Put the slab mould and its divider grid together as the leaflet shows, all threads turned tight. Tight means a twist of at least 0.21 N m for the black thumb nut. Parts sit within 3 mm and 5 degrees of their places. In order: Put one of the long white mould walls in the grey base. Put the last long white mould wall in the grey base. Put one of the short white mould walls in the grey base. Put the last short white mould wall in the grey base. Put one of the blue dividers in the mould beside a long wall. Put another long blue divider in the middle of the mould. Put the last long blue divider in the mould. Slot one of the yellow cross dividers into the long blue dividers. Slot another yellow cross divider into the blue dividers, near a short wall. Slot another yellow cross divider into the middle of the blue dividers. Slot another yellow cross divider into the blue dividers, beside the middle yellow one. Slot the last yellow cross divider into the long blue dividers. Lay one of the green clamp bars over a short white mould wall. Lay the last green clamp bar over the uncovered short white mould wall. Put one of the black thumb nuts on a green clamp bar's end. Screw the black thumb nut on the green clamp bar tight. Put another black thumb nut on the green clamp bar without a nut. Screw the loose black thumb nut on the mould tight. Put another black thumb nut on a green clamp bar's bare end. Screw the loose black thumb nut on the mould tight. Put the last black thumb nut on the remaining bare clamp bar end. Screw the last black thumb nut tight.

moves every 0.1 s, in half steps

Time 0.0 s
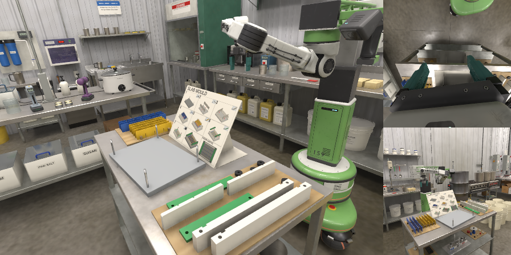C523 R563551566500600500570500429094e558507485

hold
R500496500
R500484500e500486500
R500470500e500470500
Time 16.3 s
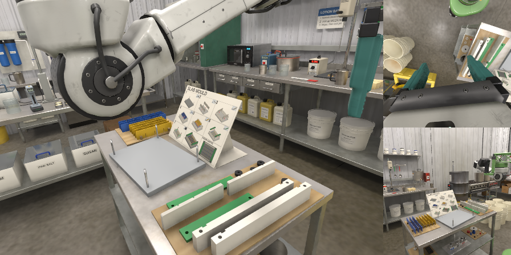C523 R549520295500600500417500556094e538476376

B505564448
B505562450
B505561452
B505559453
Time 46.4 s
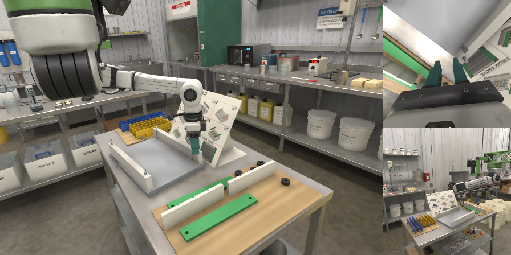C523 R497604437500600501512499599029e416530453

R550500476500574500500
R550500476500574500500
R550498478500574500500e561484509
R552498480500572500500e561486507
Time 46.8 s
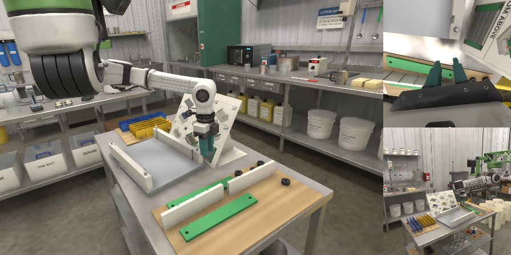C523 R508604432500600501562500579029e429528455

R552500480500572498500e560490503
R552500480498574500500e560492501
R552498480500574500500e560490499
R554500477500574498500e558490497
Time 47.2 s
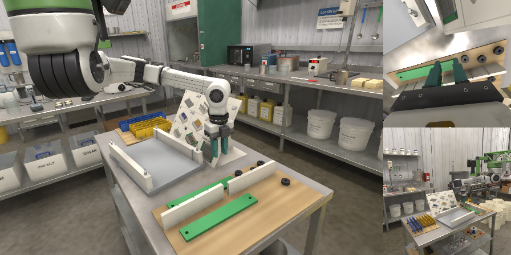C523 R519604427500600500593500536029e443526456

R552500478500574498500
R552500480500574500500
R552498478500574500500
R550498476500574500500
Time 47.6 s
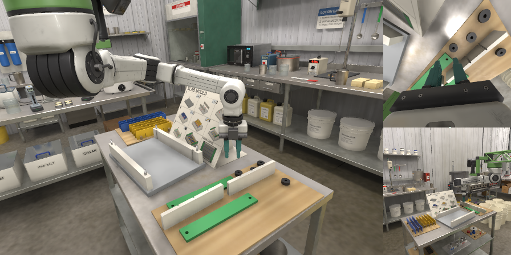C523 R530604423500600500598500482029e455525454

R548500474500574500500
R546500474500574498500e553492486
R546500472500572498500
R542502472500568500500
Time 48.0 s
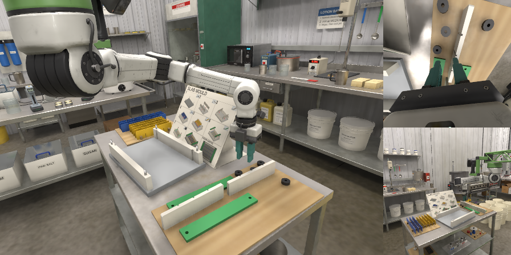C523 R540605417500600500575500434029e467524451

R536506473500562500500
R524510480500546500500
R515512487500528498500
R507508493500514498500
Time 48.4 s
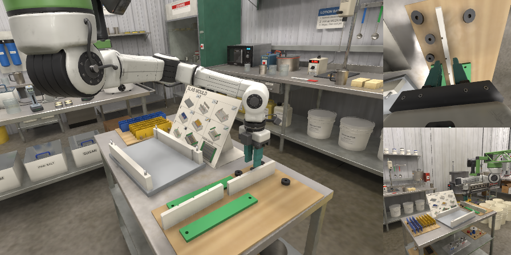C523 R545607413500600500553500415029e473525448

R502502498500504500500
hold
hold
hold
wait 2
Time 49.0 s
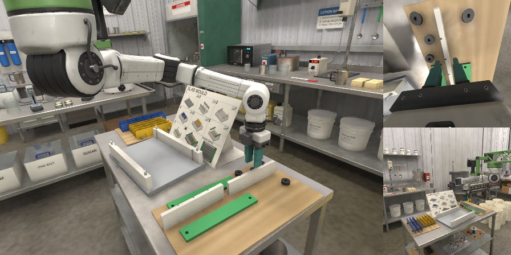C523 R545607413500600500552500415029e474526448

R500516500
R500532500e506512496
R498548500
R500550500
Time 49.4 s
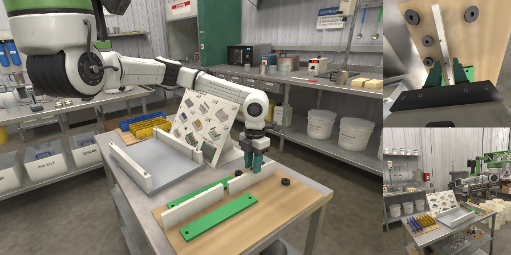C523 R545615413500600499552500415029e474528447

R500544498
R500528500502500498500
R498514500
hold
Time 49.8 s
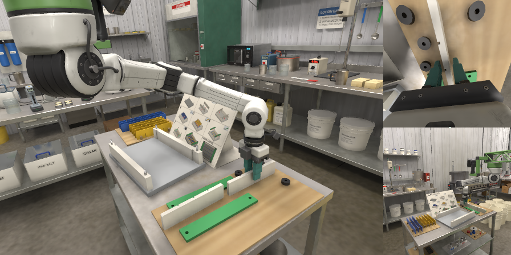C523 R545620413500600500552500415029e475533446

R500500500
R500500500500500500470
hold
hold
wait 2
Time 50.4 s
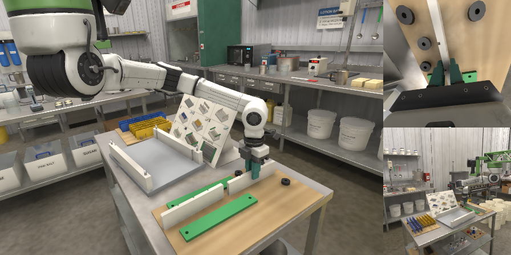C523 R545620413500600500552500415017e475533446

hold
hold
hold
R500478500
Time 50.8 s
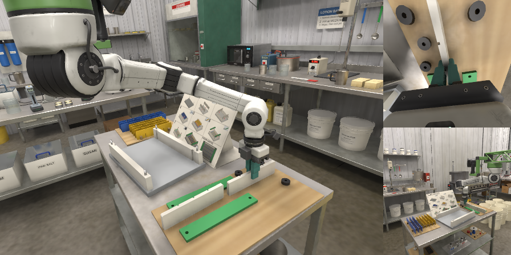C523 R545620413500600500552500415011e475533446

R500456500
R500426500e499456510
R496410498500498500500e491444515
R474406496500486500500e476440520
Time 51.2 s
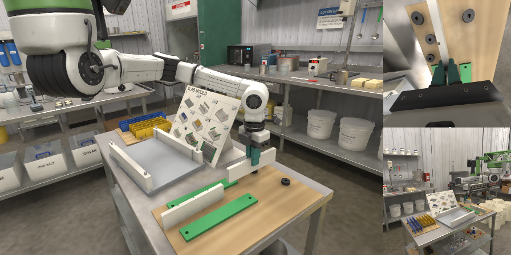C523 R545606413501600500553500415011e473525448

R447416494500472500500
R426436498500460502500
R414458501498454502500e420508525
R412476505498450500500e407546520
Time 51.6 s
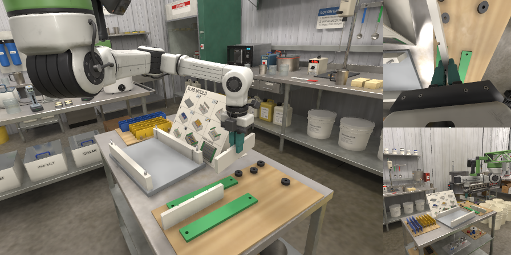C523 R531593413500600501573500432011e460518453

R416488509500450500500e411548513
R419494515500450502500
R421498519500450502500
R424500524500450500500
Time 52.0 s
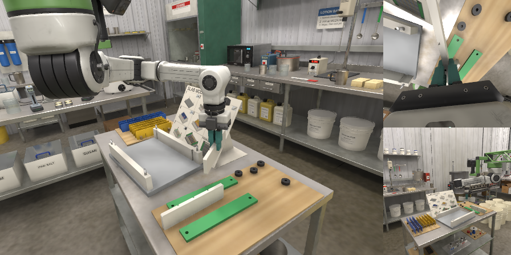C523 R513591416500600500593500463011e442525456

R428500528500450500500
R430498532500450500500
R433498534500450502500
R435500538500452502500
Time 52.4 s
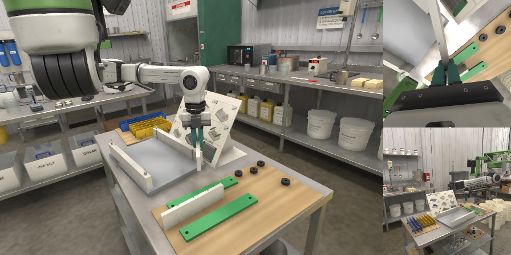C523 R499591422500600501600500499011e423526455

R437500541500452500500e416498483
R438498545500450500500e416492481
R440498547502450502500
R442500549502452502500
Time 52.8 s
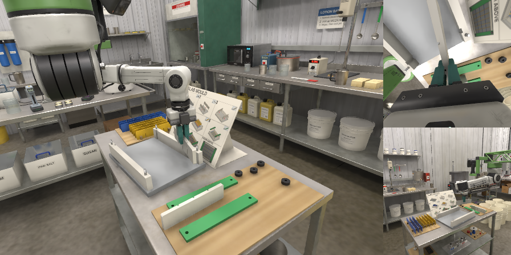C523 R484591433499600501592500539011e406526451

R442498551500452500500
R442498553500450500500
R444498555500450500500
R446498555500450502500
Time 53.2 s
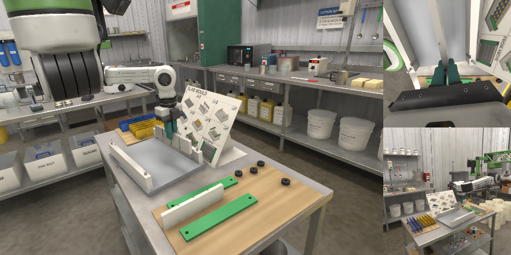C523 R472591444499600501572500570011e391526444

R447498557500450502500
R448500556502452500500e460496473
R447500559502452500500e460496473
R447498559500450500500e466500475
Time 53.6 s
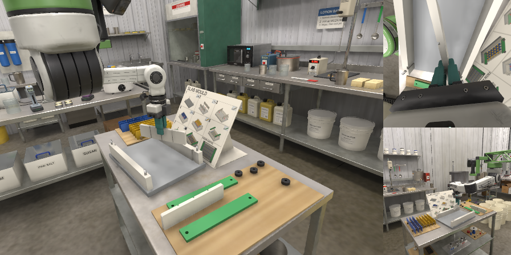C523 R460591457499600501542500591011e382526438

R447498557500450500500e470502476
R448498556500450502500e476500482
R449500558500450502500e481496486
R447500557500452500500
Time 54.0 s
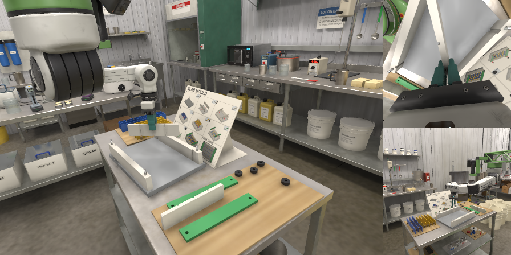C523 R449591469498600500506501600011e377526434

R444498555502452500500
R444498553502450502500
R446498553500450502500
R444498553500452500500
